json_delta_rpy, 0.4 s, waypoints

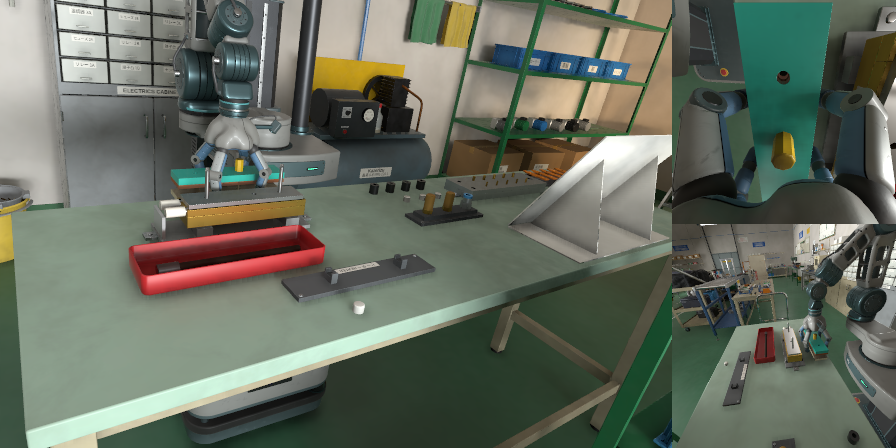R 283 -163 38, 0 0 -100, 74 -67 0, 102, tips 0 -61 157, 61 0 158, 0 61 157, -61 0 157. Base. Camera 1212 -486 404, -77 50 -40, 49 86 14

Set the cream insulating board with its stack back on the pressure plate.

{"arm": {"position": {"x": 0.3, "y": 0.2, "z": -0.1}, "rotation": {"roll": 0.0, "pitch": -0.1, "yaw": 0.0}, "grip": 0.49, "thumb": {"thumb_x": 0.0, "thumb_y": 12.0, "thumb_z": 0.0}, "index": {"index_x": -12.0, "index_y": 0.0, "index_z": 0.0}, "middle": {"middle_x": 0.0, "middle_y": -12.0, "middle_z": 0.0}, "ring": {"ring_x": 12.0, "ring_y": 0.0, "ring_z": 0.0}}, "base": {"forward": 0.1, "left": 0.0, "turn_left": 0.0}}
